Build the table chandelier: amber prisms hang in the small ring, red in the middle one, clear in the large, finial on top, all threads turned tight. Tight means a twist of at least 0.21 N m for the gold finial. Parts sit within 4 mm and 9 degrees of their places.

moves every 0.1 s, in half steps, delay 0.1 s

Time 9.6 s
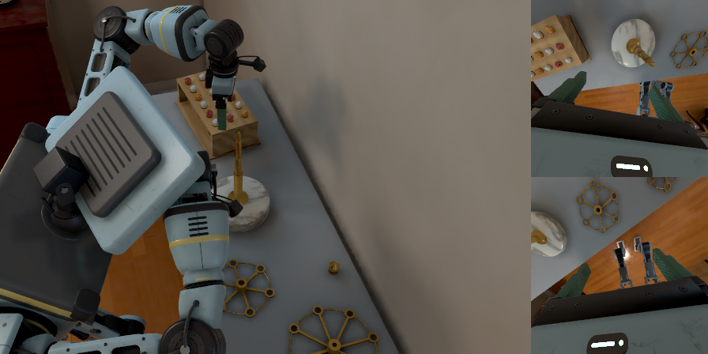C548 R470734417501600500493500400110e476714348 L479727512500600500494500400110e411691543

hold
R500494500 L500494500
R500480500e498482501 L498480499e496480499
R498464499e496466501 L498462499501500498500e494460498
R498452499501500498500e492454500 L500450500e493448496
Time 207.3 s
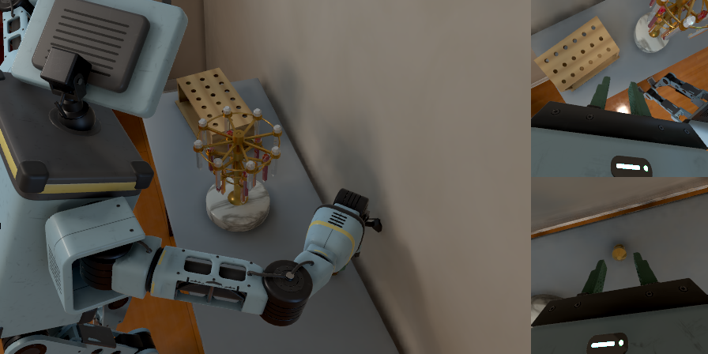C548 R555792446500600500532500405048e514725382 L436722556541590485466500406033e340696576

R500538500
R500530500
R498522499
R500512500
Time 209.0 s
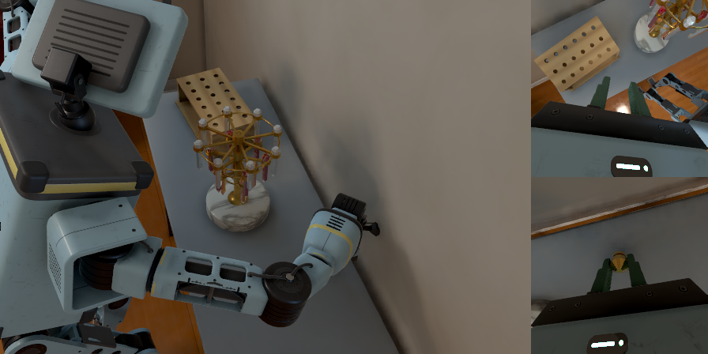C548 R554794447500600500534500406027e514727382 L436722556541590485466500406033e340696576

R472422525499468502500
R468422530499464502500
R466424532500464500500
R466424532500464500500
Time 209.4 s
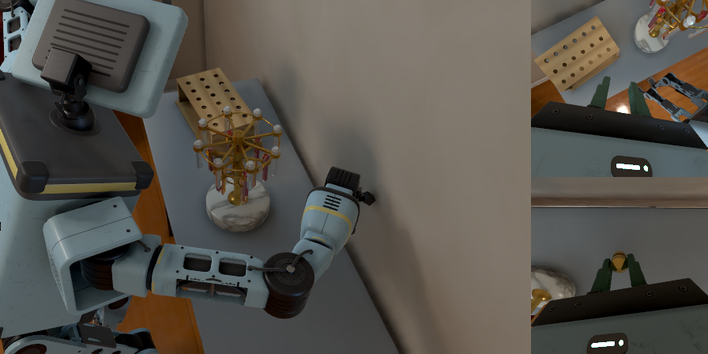C548 R548777452500600500556500417027e515719383 L436722556541590485466500406033e340696576

R466424532500462500500e503462518
R467426534499462502500
R468426532499464502500
R466426532500464500500
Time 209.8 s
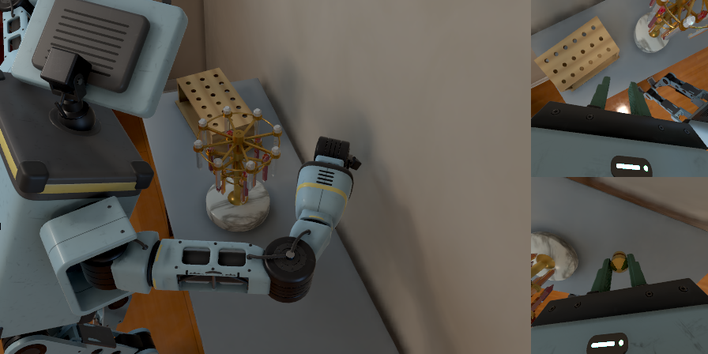C548 R540760460500600500577500437027e516712386 L436722556541590485466500406033e340696576

R466424532500464500500
R468424532500464500500
R468426532500462500500e495460530
R466428532500462500500e494460534
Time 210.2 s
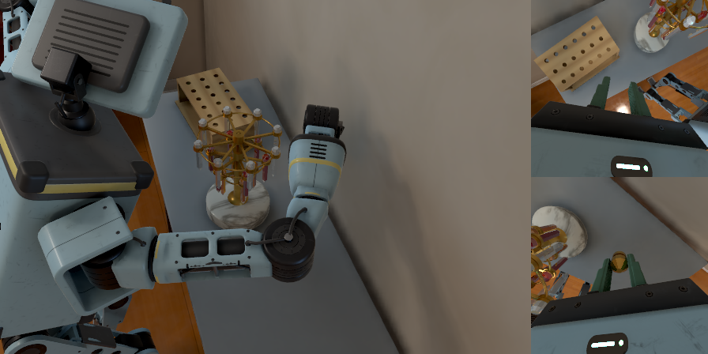C548 R533743467500600500592500461027e516705393 L436722556541590485466500406033e340696576

R466428532500464500500e492458535
R463432535499464502500e488448532
R458442536499464502500e485452535
R451454538500464500500e485460531
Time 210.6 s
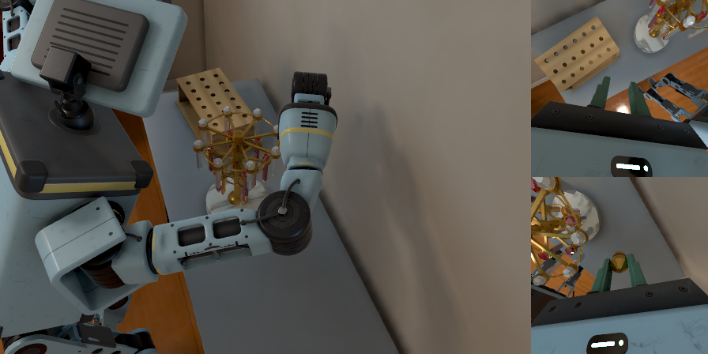C548 R525728474500600500599500488027e514694400 L436722556541590485466500406033e340695575

R446464541502464501500e484460535
R442472541502464501500e484468535
R435482543500462500500
R430496546500462500500
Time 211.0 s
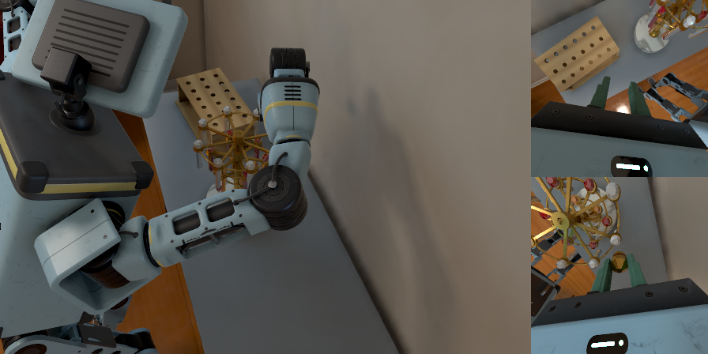C548 R512720483500600500599500517027e510686408 L436722556541590485466500406033e340696576

R428500548500464500500
R428502548500464500500
R433504545501466502500e481494544
R441508539501468502500e481496542
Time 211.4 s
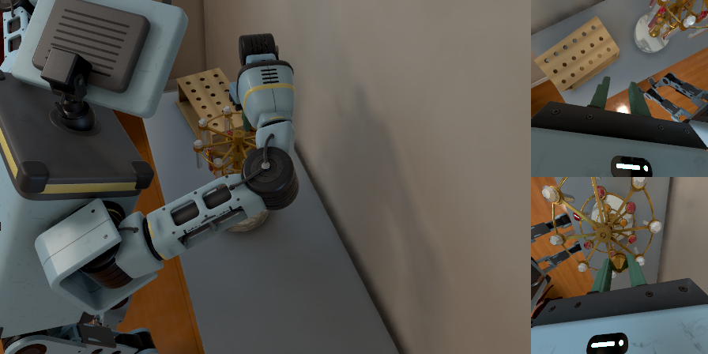C548 R496720494500600500590500544027e507686419 L436722556541590485466500406033e340696576

R459516526500480500500
R480524513500492500500
R494516505
hold
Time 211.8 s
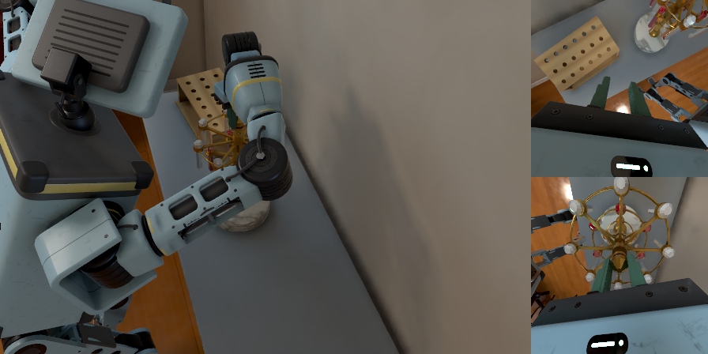C548 R489724499500600500583500555027e504686425 L436722557541590485466500406033e340696576

R500500500
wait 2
R500506500
R500512500
R500512500
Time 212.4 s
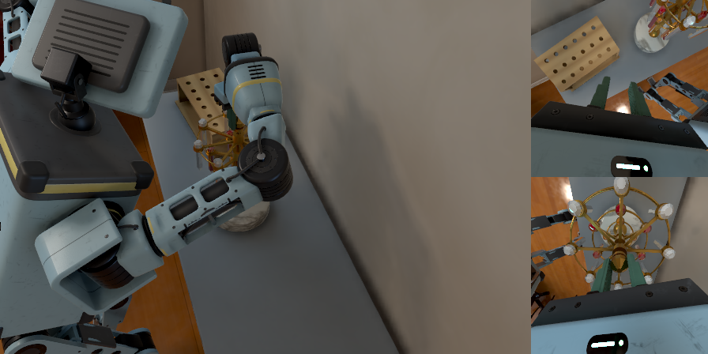C548 R489725499500600500583500555027e504687425 L436722556541590485466500406033e340696576

R500510500
R500508500
R500508500
hold
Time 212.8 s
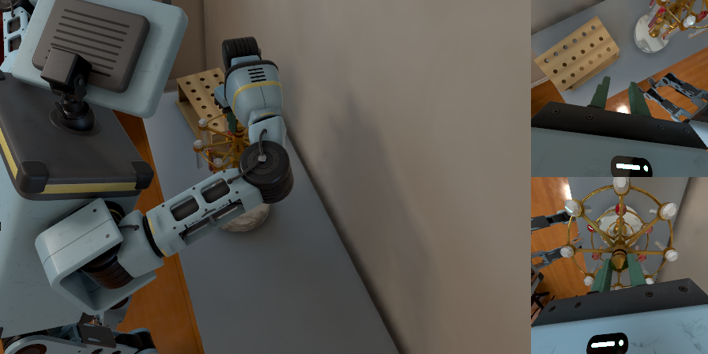C548 R489727499500600500583500555027e505688425 L436722556541590485466500406033e340696576

R500504500500498500500
hold
hold
R499504502500546500500
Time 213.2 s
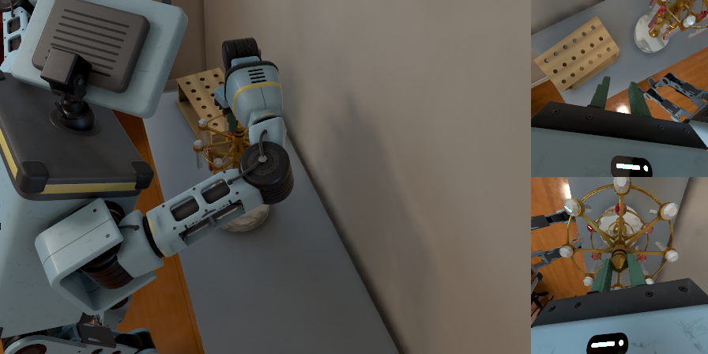C548 R489728499500600500583500556027e505688425 L435722556541590485466500406033e340696576

R499504502500594500500e497486495
R500504500498610499500
R500504500498610499500
R500504500498610499500e495482496
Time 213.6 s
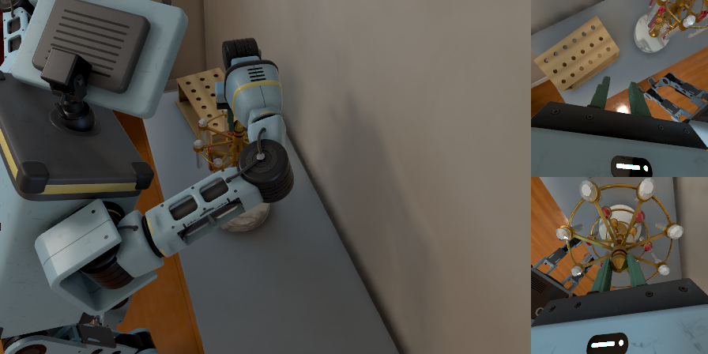C548 R489728499500600500600500503027e504686425 L435722556541590485466500406033e340696576

R500504500498610499500
R500504500498610499500
R500504500498610499500e492478498
R500504500498610499500
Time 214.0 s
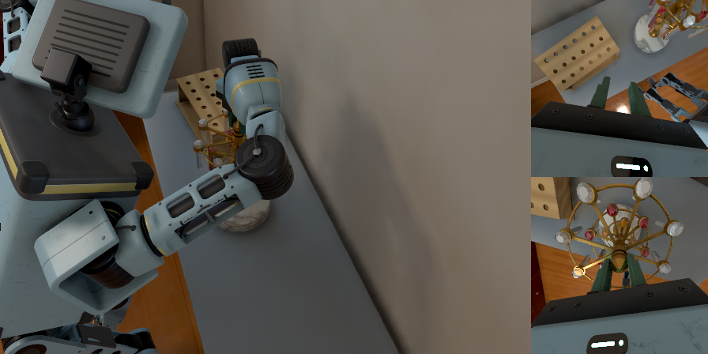C548 R489728499500600501570501428027e504683424 L435722556541590485466500406033e340696576

R500504500498612499500
R500504500498610499500
R500504500498608499500e488474499
R500504500496610499500
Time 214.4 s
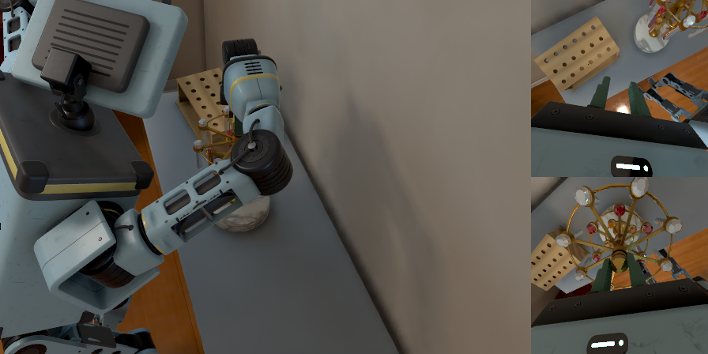C548 R489728499500600501493501400027e502678423 L436722556541590485466500406033e340696576

R500504500496602501500
R500502500498564499500
hold
hold
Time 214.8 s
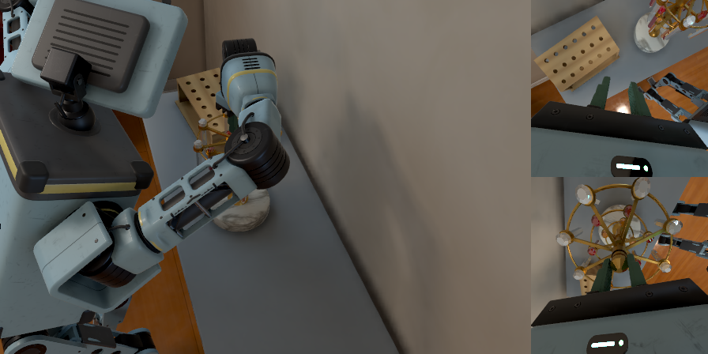C548 R489728499500600501432501427027e500674423 L435722556541590485466500406033e340696576

hold
R500504500498500499511
hold
R500502500
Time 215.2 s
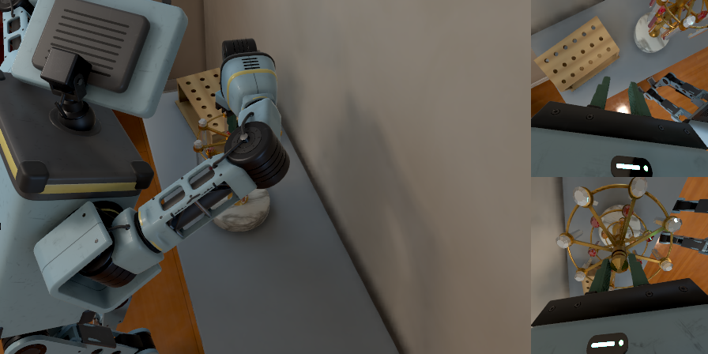C548 R489728499500600500431500428038e500674423 L436722556541590485466500406033e340696576

R500498500500500500500
R500498500500476500500
R500500500499430502500e506512500
R500500500501400502500
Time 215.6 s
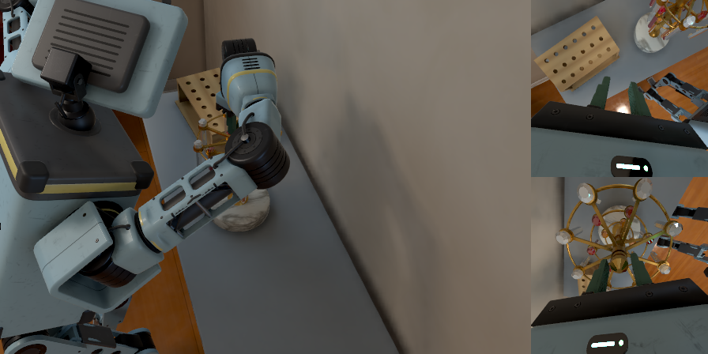C548 R489728499500600500442500419038e500675423 L435722556541590485466500406033e340696576

R502500501502392501500
R500502500500392500500e508520502
R500500500500392500500
R500498500500390500500
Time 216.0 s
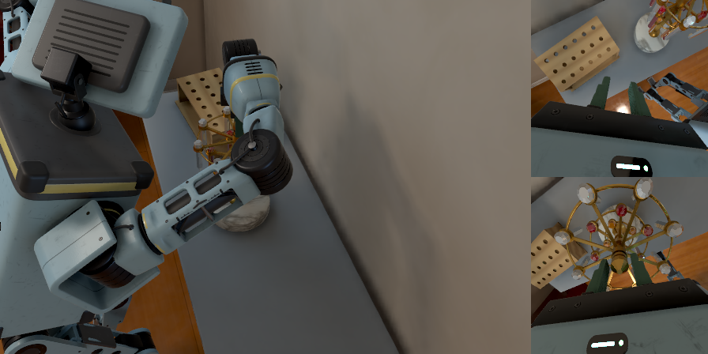C548 R489728499500600500509500400038e502679423 L436722556541590485466500406033e340696576

R501498498500392500500e506516502
R500500500500392500500
R500500500500390500500
R500502500499390502500e505518504
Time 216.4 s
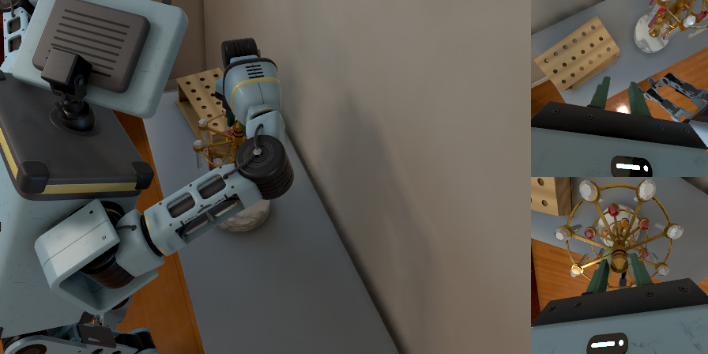C548 R489728499500600500586500449038e504683424 L436722556541590485466500406033e340696576

R500500500499392502500
R500500500502392501500e503512503
R500502500502390501500
R500500500500392500500
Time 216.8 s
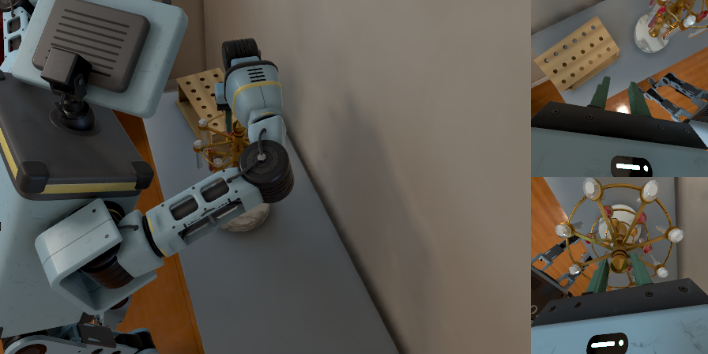C548 R489728499500600500595500530038e505687425 L436722556541590485466500406033e340696576

R500500500500392500500e501508504
R500500500500392500500
R500500500500390500500
R500500500500390500500
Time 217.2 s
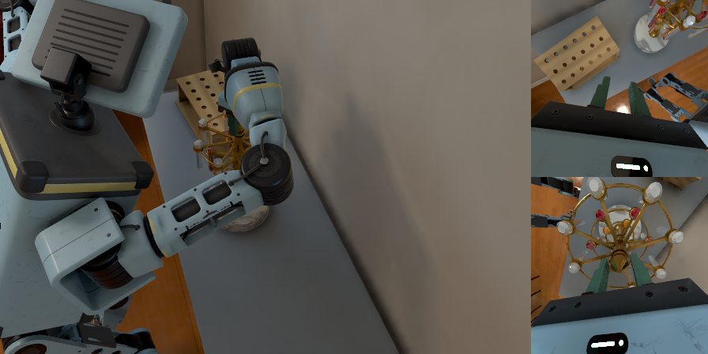C548 R489728499500600500542500591038e505690426 L436722556541590485466500406033e340696576

R500498500502392501500e501508502
R500500500502392501500
R500500500500392500500
R500500500500392500500e501500502
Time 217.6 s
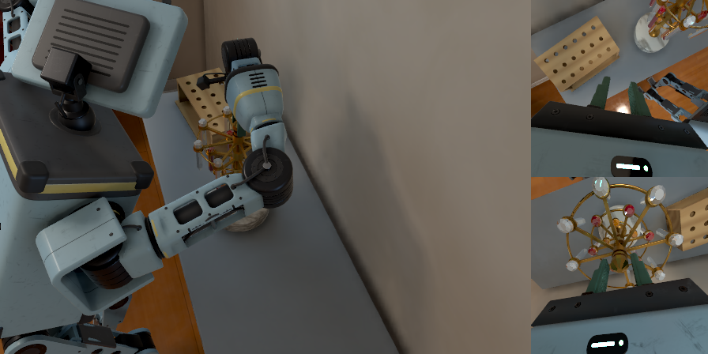C548 R489728499500600500461500592038e506693426 L436722556541590485466500406033e340696576

R499500502500392500500e499486496
R500500500500392500500e501492498
R500500500499390502500
R500502500499416502500
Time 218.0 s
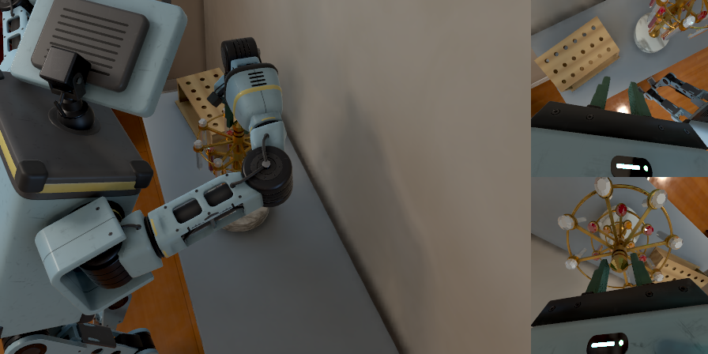C548 R489728499500600500406500534038e505692426 L436722556541590485466500406033e340695575

R500500500502460501500
hold
R500498500500500500500
R500500500500500500461
